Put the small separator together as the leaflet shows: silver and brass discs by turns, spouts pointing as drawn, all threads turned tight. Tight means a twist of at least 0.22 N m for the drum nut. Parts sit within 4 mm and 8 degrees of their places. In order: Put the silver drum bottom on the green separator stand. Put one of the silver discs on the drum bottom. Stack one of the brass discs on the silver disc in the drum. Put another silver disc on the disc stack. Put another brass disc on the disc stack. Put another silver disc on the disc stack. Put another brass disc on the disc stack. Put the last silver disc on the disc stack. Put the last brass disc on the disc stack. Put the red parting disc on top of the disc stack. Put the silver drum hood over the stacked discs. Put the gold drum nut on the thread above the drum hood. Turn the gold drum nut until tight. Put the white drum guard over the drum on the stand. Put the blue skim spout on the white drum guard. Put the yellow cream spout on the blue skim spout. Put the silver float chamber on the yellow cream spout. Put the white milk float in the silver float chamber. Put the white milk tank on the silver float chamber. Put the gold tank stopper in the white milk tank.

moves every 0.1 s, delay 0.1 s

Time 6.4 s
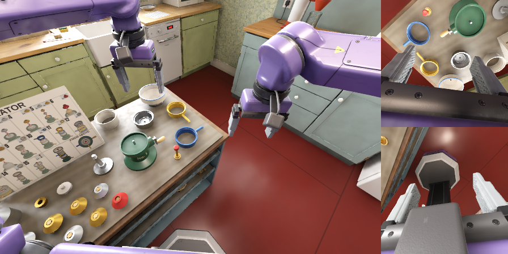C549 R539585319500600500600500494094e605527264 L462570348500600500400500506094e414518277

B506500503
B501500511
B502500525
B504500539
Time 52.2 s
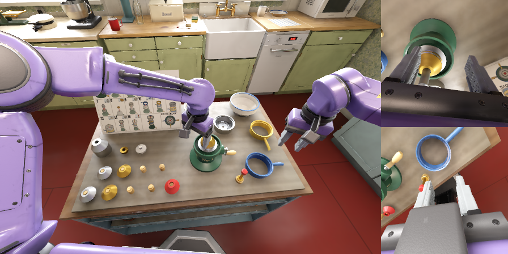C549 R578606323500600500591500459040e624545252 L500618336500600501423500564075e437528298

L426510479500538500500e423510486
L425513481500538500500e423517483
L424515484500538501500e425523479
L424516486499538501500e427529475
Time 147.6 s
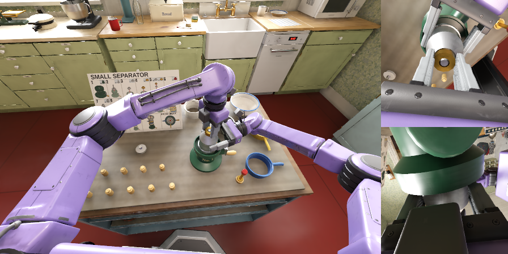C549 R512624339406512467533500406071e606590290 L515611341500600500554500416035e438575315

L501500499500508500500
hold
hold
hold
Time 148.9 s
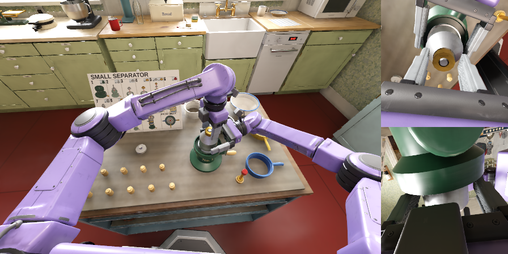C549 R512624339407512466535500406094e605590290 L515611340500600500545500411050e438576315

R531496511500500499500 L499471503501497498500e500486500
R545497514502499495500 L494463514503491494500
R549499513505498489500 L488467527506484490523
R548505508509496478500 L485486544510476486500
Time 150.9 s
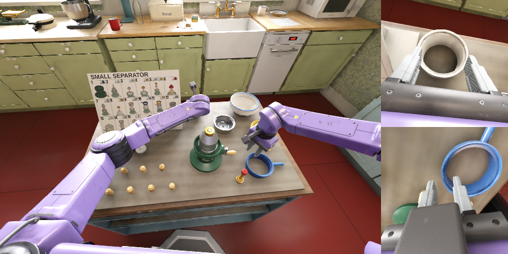C549 R565643338500600500559500419030e617561278 L502635408492563578600500509073e441596312

hold
hold
hold
R500507499 L500505505
R499514499 L499510510
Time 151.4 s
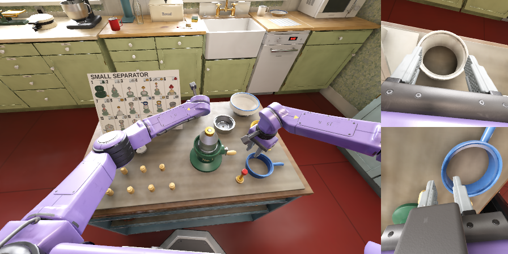C549 R565643338500600500559500419030e617561278 L502635408492562578600500510073e442596312

R499521499 L499516517
R499524499 L499518520
R500523500 L499516519
R500520500 L499512516
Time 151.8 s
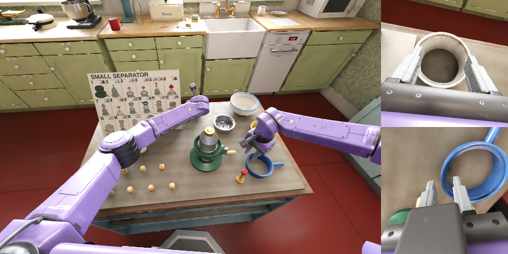C549 R565649338500600500559500419030e616563279 L502640413492563578599500510073e447595312

R500512500 L499507510
L499505506
hold
hold
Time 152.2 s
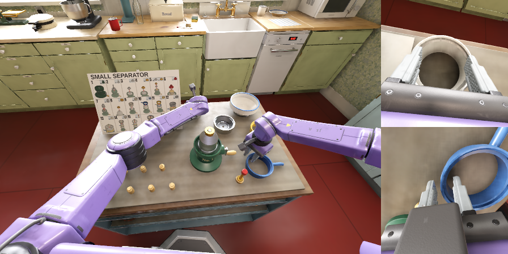C549 R565653338500600500559500419030e616565281 L502643417492562578599500510073e452595311

hold
R500500500500500500470 L500500500500500500515
hold
hold
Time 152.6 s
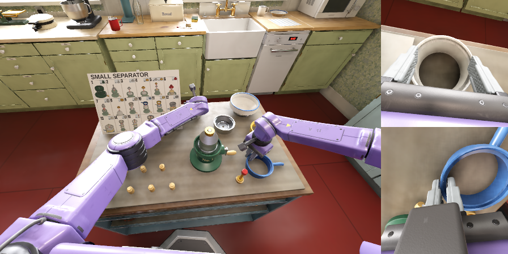C549 R565653338500600500559500419010e616565281 L502643417492562578600500510086e453595311

hold
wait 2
L500485497e491500502
L501470493500502500500e480497505
L503455482500504500500e465496507
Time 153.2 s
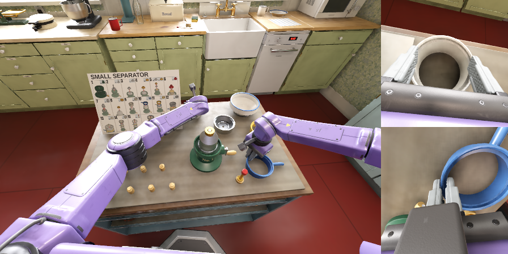C549 R565653338500600499558499419010e616565281 L502641416492563578600500510086e452595311

L505448470501507500500e455495507
L507446460501510500500e452496505
L508447454500511500500e454494502
L508449450500512500500e460494501
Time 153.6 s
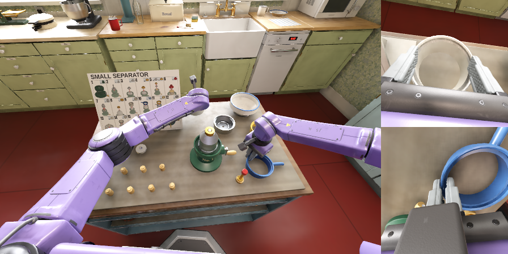C549 R565653338500600499559499419010e616565281 L504626407498562578600500502086e440594313

L509450448500512500500e464493499
L509452447500513500500e470492499
L510452446500513500500e475490499
L510453445500513500500e479489499
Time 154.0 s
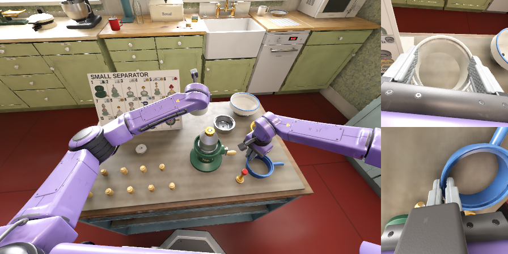C549 R565653338500600499559500419010e616565281 L507611391509562578599500489086e428592313

L510454444500513500500e484487500
L510455443500513500500e487487500
L511457443500512501500e489487500
L512459441500513501500e494484501
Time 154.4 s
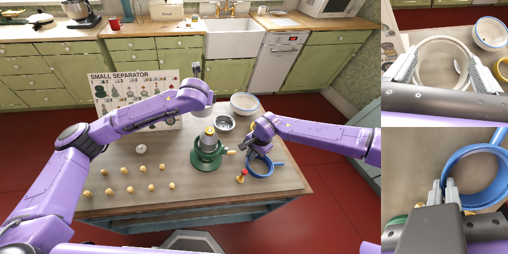C549 R565653338500600499559499419010e616565281 L510596374520562576597500475086e422588312

L513464439499512500500e495485501
L514473436499511500500e499484502
L514484436499510500500e501488502
L512500448500508500500e501496501
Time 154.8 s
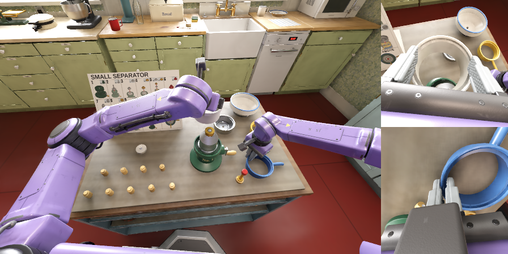C549 R565653338500600499559499419010e616565281 L514586355529562573593500463086e420583313

L508512463e500505499
L505514479
L502510490
hold
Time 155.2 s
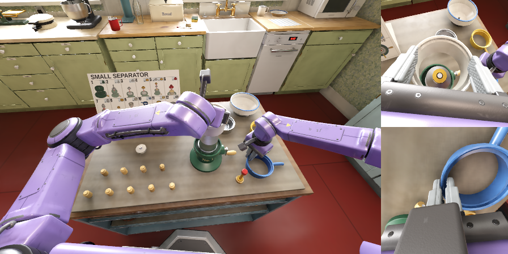C549 R565654338500600500559500419010e616565281 L516588344533562571591500458086e420584313

hold
hold
hold
L500510499
L499522498
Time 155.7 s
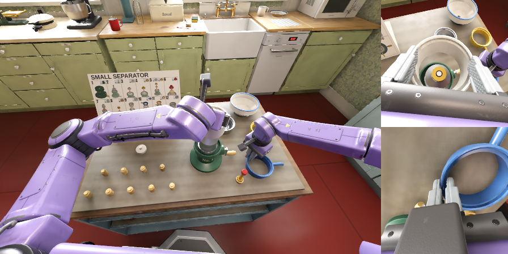C549 R565654338500600499559499419010e616565281 L516589343533562571591500458086e420584313

L499536498500500501500e494519496
L499545499e493526494
L499550499e492529492
L500551499e492526492
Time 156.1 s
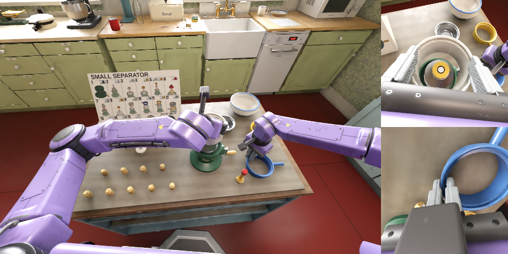C549 R565653338500600499559499419010e616565281 L516600343533563571591500458086e419589312

L500546499e492523492
L500538499e494518493
L499529499e495514494
L499521499
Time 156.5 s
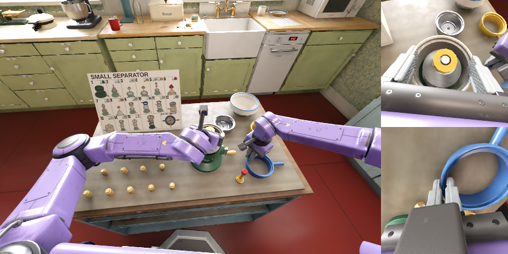C549 R565653338500600499559499419010e616565281 L516614343533562571591500458086e416596309

hold
L500506500
hold
hold
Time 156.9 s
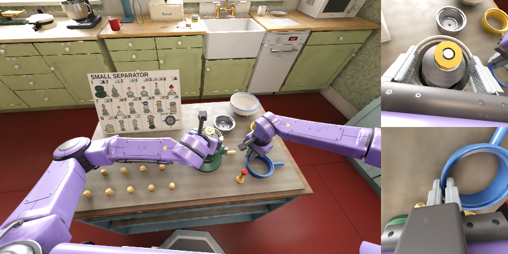C549 R565654338500600499559499419010e616565281 L516618343533562571591500458086e416599308

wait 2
L500501500500500500490
hold
L500500500
hold
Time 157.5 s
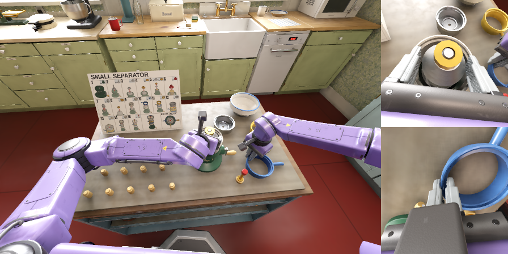C549 R565653338500600499559499419010e616565281 L516618343533562571591500458076e415599308

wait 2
R500487500501504500500 L499485497499500501500
R500472500500510500500 L495471492497499501500e503487505
R500459500500521500500 L486465476493498503500e501481506
R499453499499531500500 L475470461489497505460e495478505
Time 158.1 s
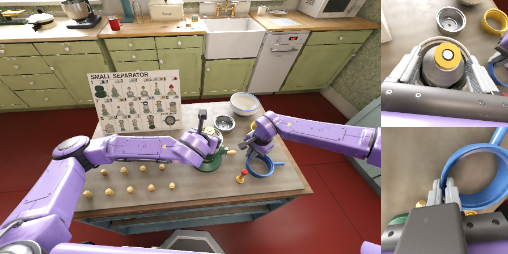C549 R565651338500600500556500417010e616564279 L516615342532563570591500458076e416597308

R499453499499539500500 L460486457486495507500e482479500
R498454499499543500500 L447500464483494508500e468482493
R498456500499546500500 L437514481481494508500e455492482
R498457500499547499500 L432522497480493508500e448498475
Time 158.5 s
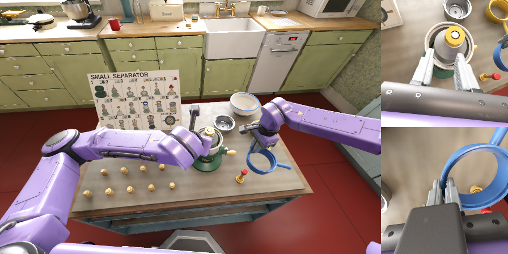C549 R564636338499600500521500402010e617559277 L505609330526574563592500462036e411591309

R497457500499547499500 L431528510480493508500e449502470
R497457500499547500500 L432530517480493507500e451503467
R496457500499547500500 L434530522480493507500e457502468
R495457500499548500500 L436530525480493506500e466501471
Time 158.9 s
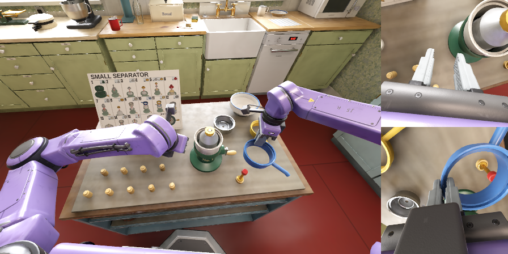C549 R564622338499600499470499404010e618555275 L485616331515587547595500468036e396591300

R493458500499548500500 L437531526480494506500e473500475
R491458500500548500500 L437531527480494506500e479500479
R487460499500547500500 L438531527479494506500e485499485
R482462498499547500500 L439532526480493505500e490501489
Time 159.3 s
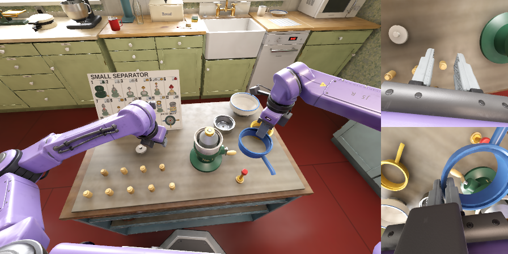C549 R562609338499600499426498432010e617552274 L465626339507596527597500475036e386591292

R476467496499547501500 L441534525482494504500e493504491
R470471496499548501500 L444536524484495503500e497507494
R465477494500548501500 L455536519488496502500
R463482492500548501500 L468534514493497502500
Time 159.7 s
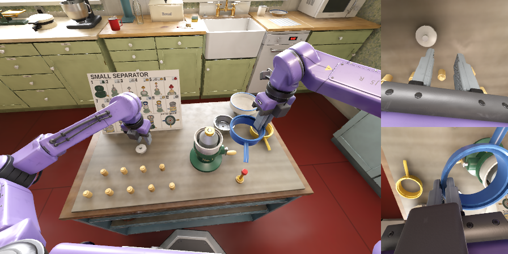C549 R555598337498600500403498478010e613547276 L446636347501600507598500481036e383592288

R461488491500547501500 L482524508
R460491490500547501500
R459495490500547501500 L497504501500500501500
R459497490500547501500 L499501500
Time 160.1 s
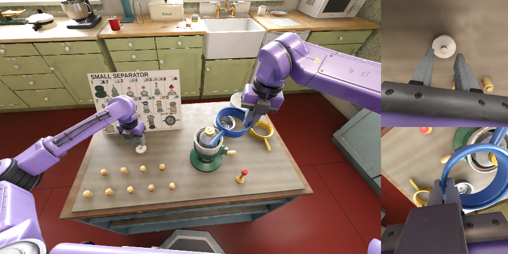C549 R543593335498600501404497529010e609545280 L438645351500600500599500484036e383594287

R459501490500544501500
R460506490500539501500
R464513491500530501500
R471519492500521501500
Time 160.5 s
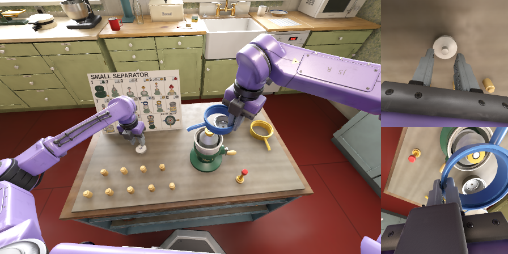C549 R530593332498600503429497570010e602544285 L437645351499600500599501484036e383594287

R481517495
hold
hold
hold
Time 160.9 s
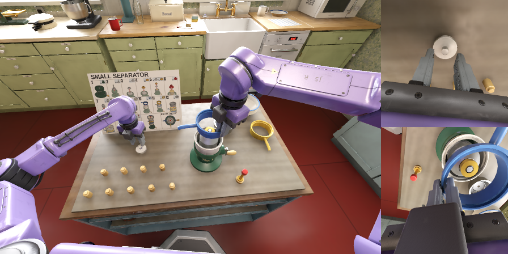C549 R523599330498600503443497582010e598545289 L438645351499600500599501484036e383594287

hold
hold
R500514500500501500500
R500528501
R500540501499501500500
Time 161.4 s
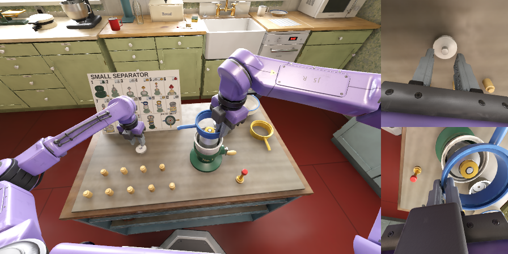C549 R523599330498600503443497582010e598546290 L438645351499600500599501484036e383594288

R500542501
R500536500
R500527500
R500516499
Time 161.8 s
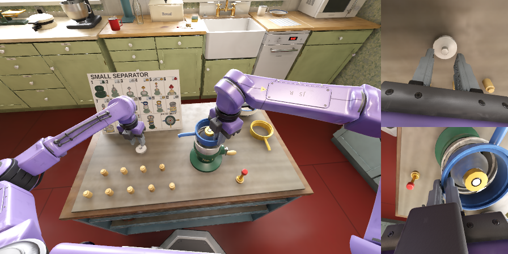C549 R523612330498600502444498583010e599551292 L438645351499600500599501484036e383594287

hold
hold
hold
R500501500500500500510
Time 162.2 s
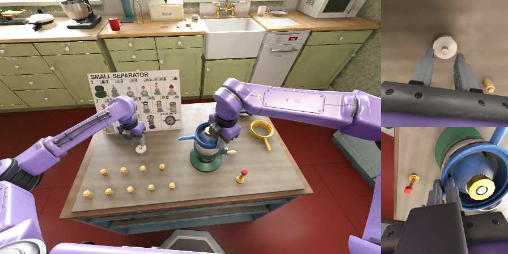C549 R523616330498600502444497583010e599553293 L438645351499600500599501484036e383594288

R500501500500500500508
hold
hold
hold
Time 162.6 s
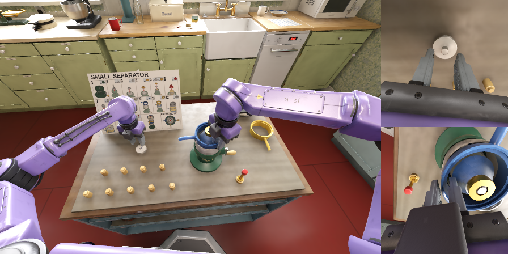C549 R523616330498600502444497583018e599553293 L438645351499600500599501484036e383594288

hold
R501483500
R504468501500499500500
R519462507500495500500
R536469514500490500512
R551486522500485499500
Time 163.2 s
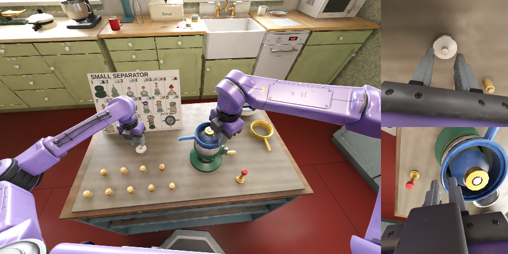C549 R524609331498600502443497582018e600550291 L438645351499600500599501484036e383594287

R559503530499481499500
R559518536499479499500
R556526541500478499500
R551530545500478499500
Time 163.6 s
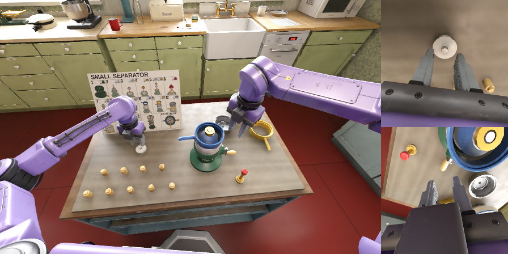C549 R541607339498600501429498570030e606550285 L437645351499600500599501484036e383594288

R548533547500478499500
R546535549500478499500
R544537550500478499500
R542538551501478499500
